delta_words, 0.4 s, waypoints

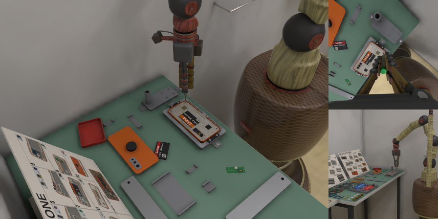R 42 621 697, 2 100 0, 23 -1 97, 10. Base. Camera 1567, -3 72 69, 100 4 0

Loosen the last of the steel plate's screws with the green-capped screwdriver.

R left 1 down 2 cw 54 tipleft 1 close 10 B500500500
